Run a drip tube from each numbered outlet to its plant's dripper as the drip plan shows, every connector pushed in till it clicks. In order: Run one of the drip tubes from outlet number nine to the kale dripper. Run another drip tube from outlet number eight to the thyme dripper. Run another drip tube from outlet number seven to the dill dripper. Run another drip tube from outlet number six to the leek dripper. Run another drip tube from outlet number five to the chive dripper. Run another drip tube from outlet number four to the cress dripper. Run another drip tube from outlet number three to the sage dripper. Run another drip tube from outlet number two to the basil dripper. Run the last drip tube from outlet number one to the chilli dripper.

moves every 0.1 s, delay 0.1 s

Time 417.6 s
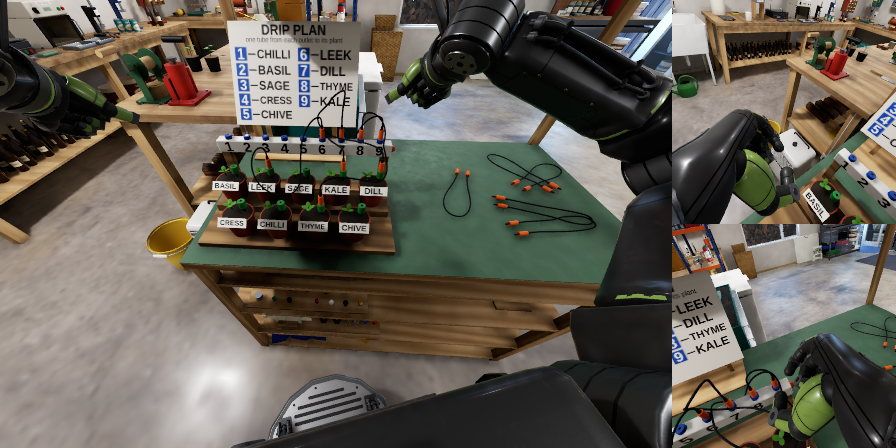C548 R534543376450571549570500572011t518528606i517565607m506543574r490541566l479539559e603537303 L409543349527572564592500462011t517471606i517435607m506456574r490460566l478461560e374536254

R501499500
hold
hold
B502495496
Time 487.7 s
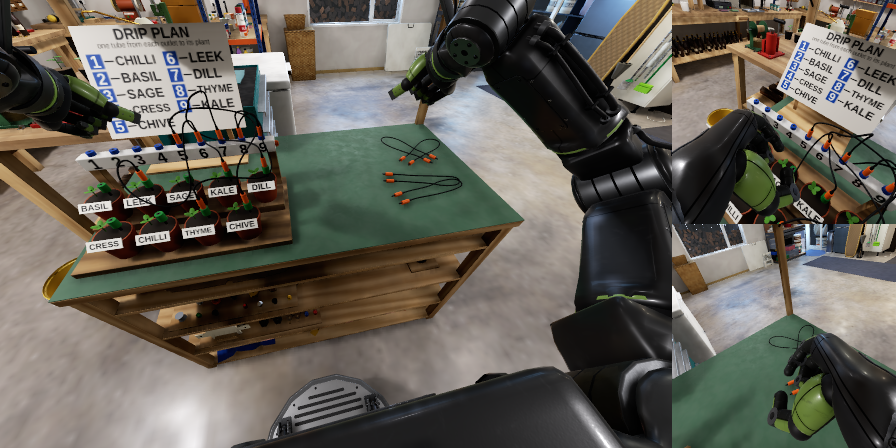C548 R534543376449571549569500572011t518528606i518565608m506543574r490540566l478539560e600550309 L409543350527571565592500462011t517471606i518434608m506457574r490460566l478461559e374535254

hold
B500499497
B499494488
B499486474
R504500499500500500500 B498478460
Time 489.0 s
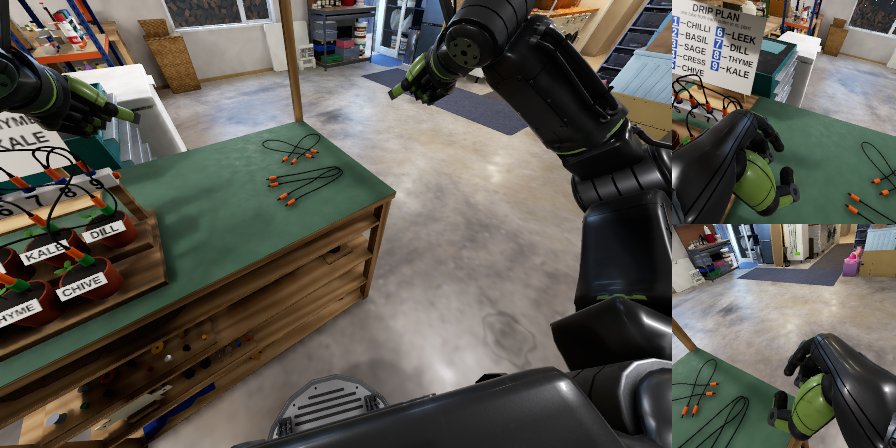C548 R534543376450571549569500572011t518528606i518565608m506543574r490540566l478539560e595549310 L409543350527572565592500462011t517471606i518434608m506457574r490460566l478461559e371535250

R499498498 B497477456
B498484470
B499491483
hold
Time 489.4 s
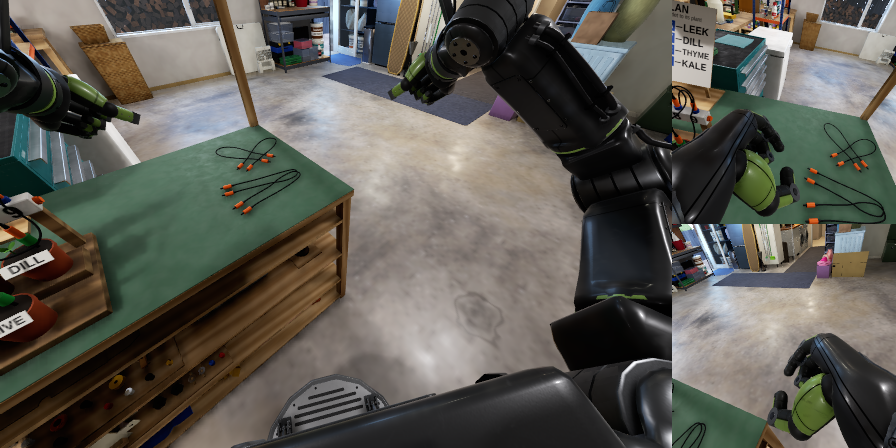C548 R533543376449571549569500572011t518528606i518565608m506543574r490540566l478539560e598549309 L409543350526572565592500462011t517471606i518434608m506457574r490460566l478461559e373535253

hold
hold
hold
hold
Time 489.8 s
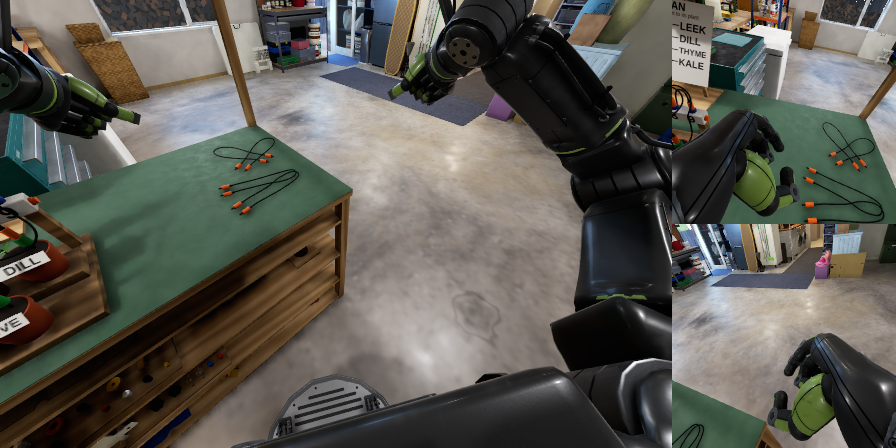C548 R534543376450572549569500572011t518528606i518565608m506543574r490540566l478539560e600549309 L409543350527571565592500462011t517471606i518434608m506457574r490460566l478461559e375535254

hold
hold
hold
L506515506493502504500t500502500i500499500
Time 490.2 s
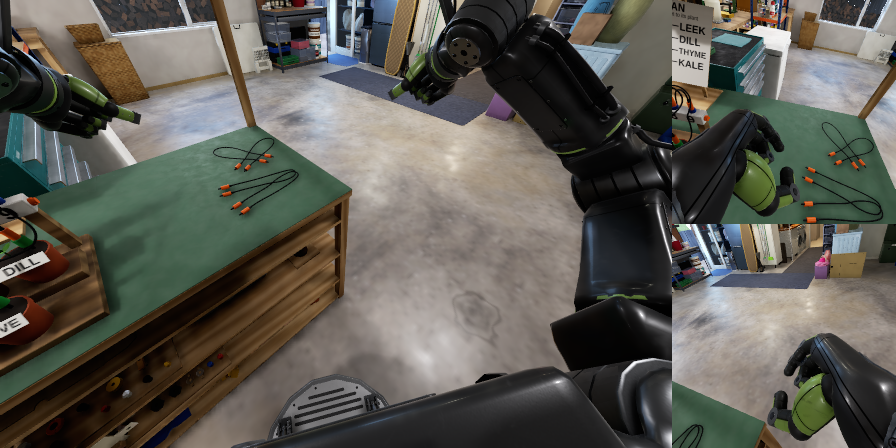C548 R534543376450571549569500572011t518528606i518565608m506543574r490540566l478539560e599550309 L409543350527571565592500462011t517471606i518434608m506457574r490460566l478461559e374535254

L512531514487504507500
L515538518485504509500
L515537517485504509500
L515537516484504509500e520499530
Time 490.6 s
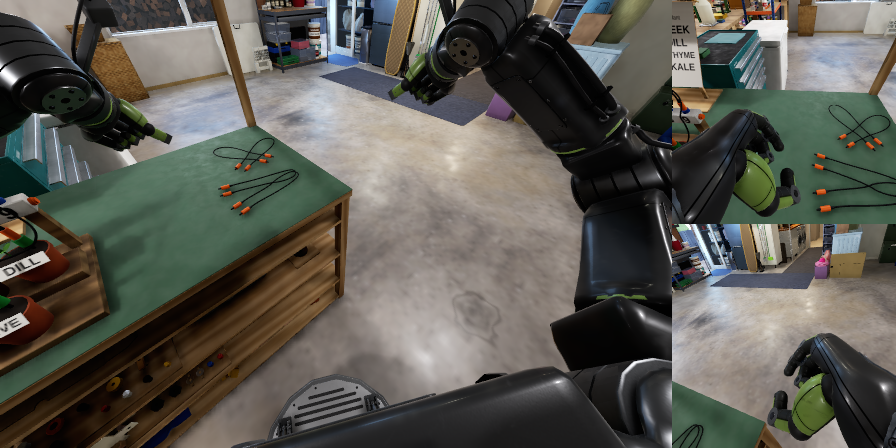C548 R534543376450572549569500572011t518528606i518565608m506543574r490540566l478539560e599549309 L414557356521585549590502457013t517473606i518433608m506457574r490460566l478461559e378536262

L514537515484504509500e522499530
L514536516485504509500e525501531
L514537516485504509500
L514538516485504509500
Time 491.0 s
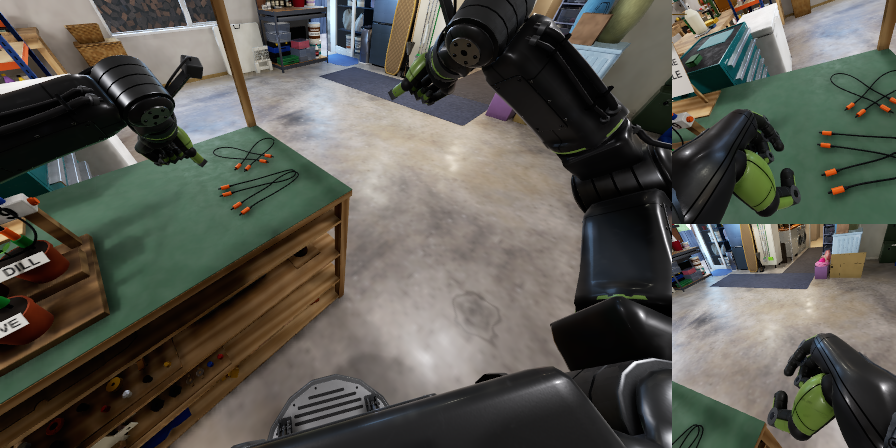C548 R534543376450571549569500572011t518528606i518565608m506543574r490540566l478539560e599549309 L420574362511596526587503451013t517473606i518433608m506457575r490460566l478461559e388536275

L515538517485504509500
L515538517485505509500
L514538516485505509500
L514540516485504509500
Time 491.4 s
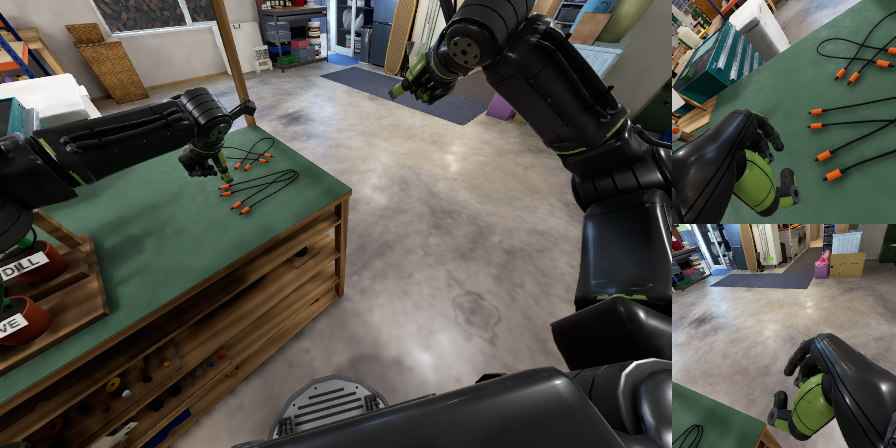C548 R534543376450571549569500572011t518528606i518565608m506543574r490540566l478539560e599549308 L426592369499600501583502444013t517473606i518433608m506457575r490460566l478461559e402541288

L513543515487504508500e546520524
L509547510491503506500
L504546504496501503500
L501530500499500501500
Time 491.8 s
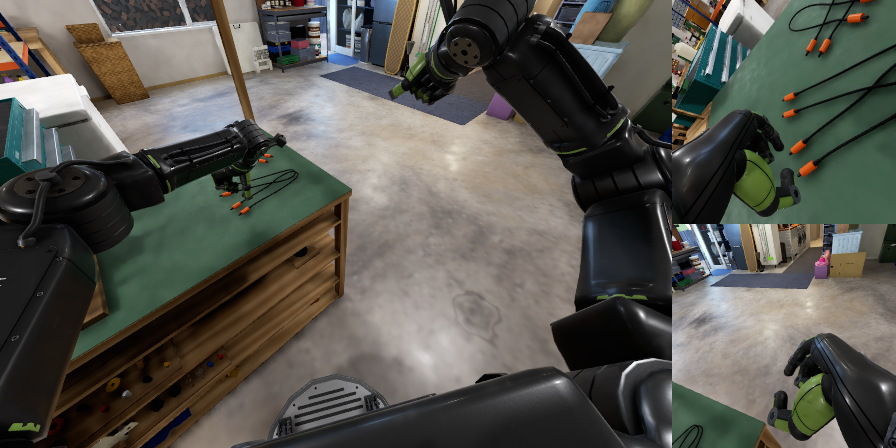C548 R534543376450571549569500572011t518528606i518565608m506543574r490540566l478539560e599549308 L430612374488598483580500440013t517473606i518433608m506457575r490460566l478461559e420550298

hold
L499499499
hold
L497498500500502500500
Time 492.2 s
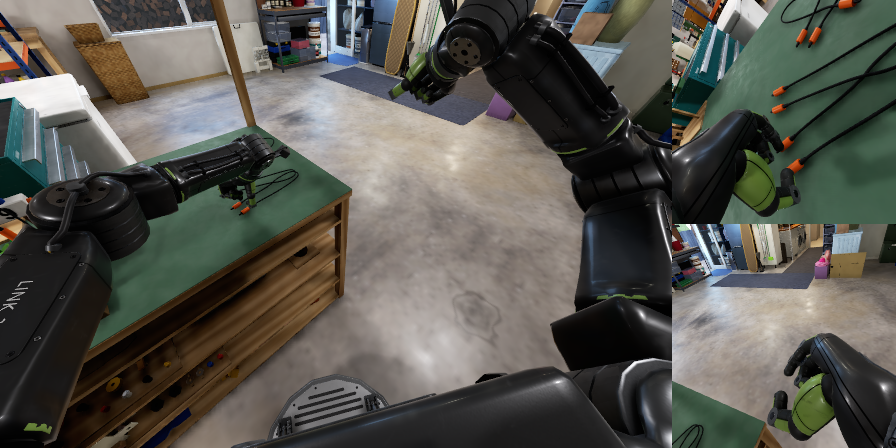C548 R534543376450571549569500572011t518528606i518565608m506543574r490540566l478539560e599549308 L431617374487598483580500440013t517473606i518433608m506457575r490460566l478461559e423555299

L486492509501508498500
L474484518503514496500
L468480522504517496500
L468480523504518496500
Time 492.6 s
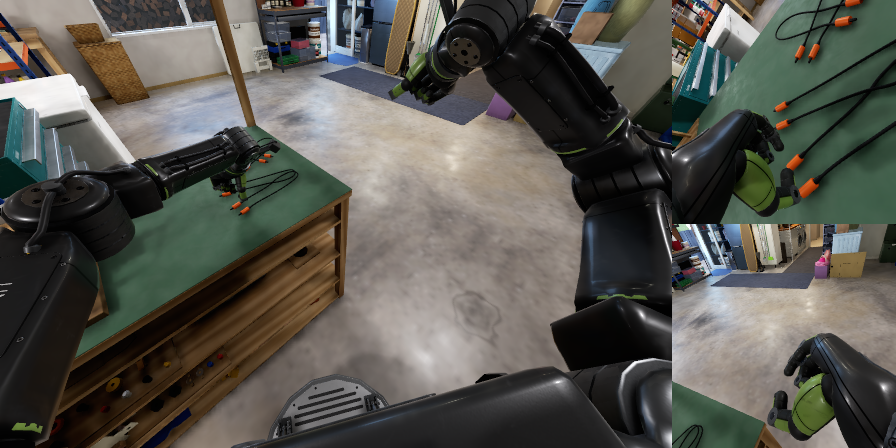C548 R534543376450571549569500572011t518528606i518565608m506543574r490540566l478539560e599549308 L423613380489598487570499429013t517473606i518433608m506457575r490460566l478461559e418553297

L469481523504518496500
L470485521505517496500
L478508515504512497500
L486529509502507499500
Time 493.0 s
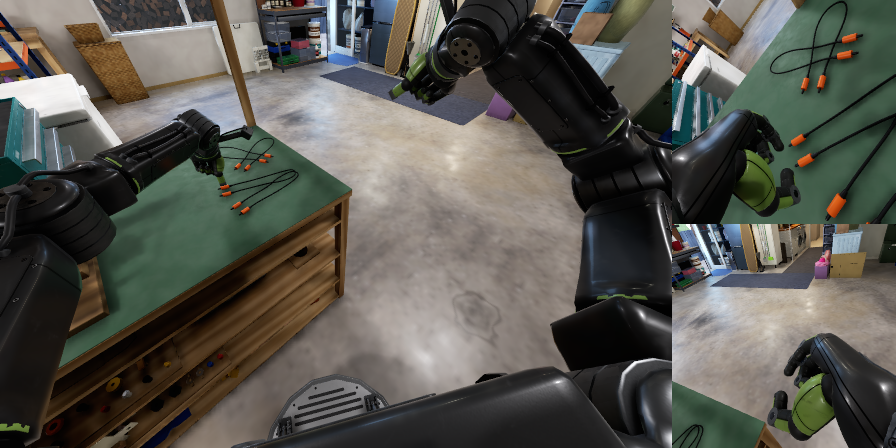C548 R534543376450571549569500572011t518528606i518565608m506543574r490540566l478539560e599549308 L410609391492600495549499413013t517473606i518433608m506457575r490460566l478461559e413554296

L495525503
L499508500501501500500
hold
hold
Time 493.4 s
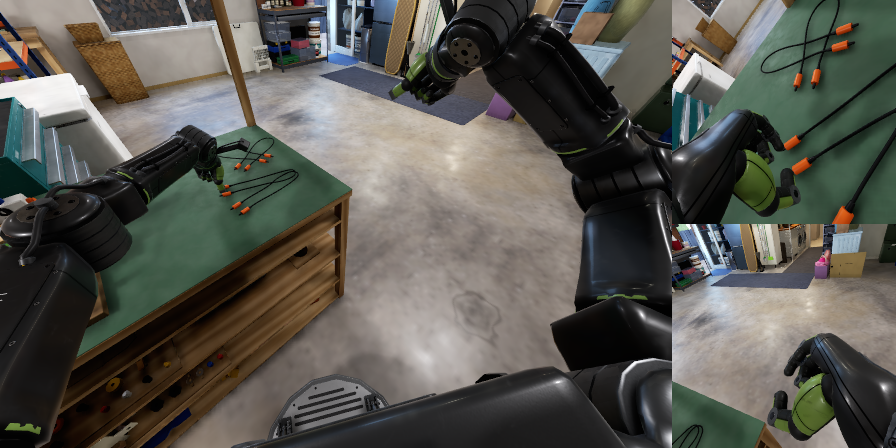C548 R534543376450571549569500572011t518528606i518565608m506543574r490540566l478539560e599549308 L408615392492600496546500411013t517473606i518433608m506457575r490460566l478461559e415558296

hold
hold
L499500498
L498500498
hold
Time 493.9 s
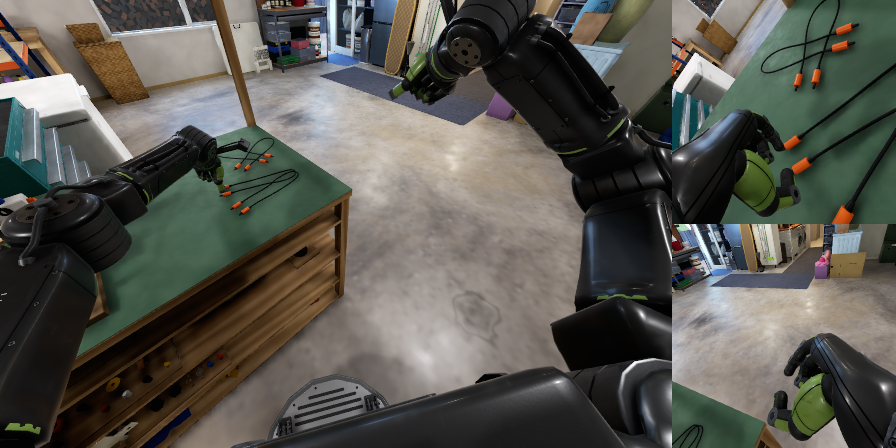C548 R534543376450571549569500572011t518528606i518565608m506543574r490540566l478539560e599549308 L408615392492600496546500411013t517473606i518433608m506457575r490460566l478461559e414558296

hold
hold
L500501498
L501503498
L502504498
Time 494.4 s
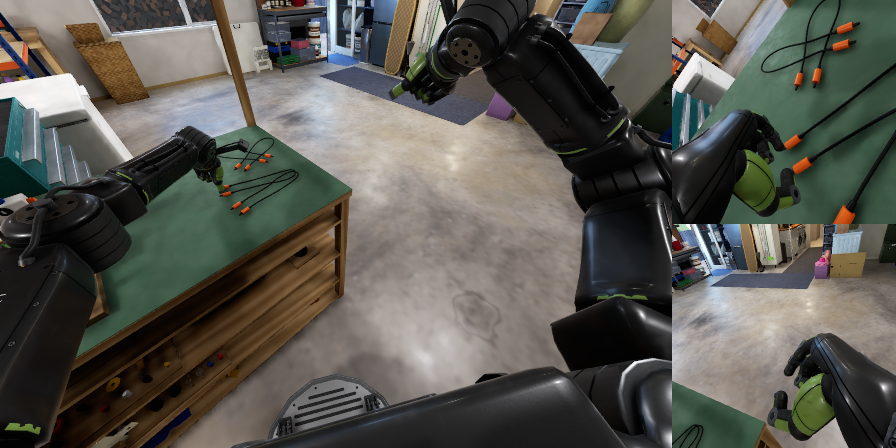C548 R534543376450571549569500572011t518528606i518565608m506543574r490540566l478539560e599549308 L408616392492600496546500411013t517473606i518433608m506457575r490460566l478461559e414559296

L502504497
L502504497e502499501
L501503498
L501503498501501499500
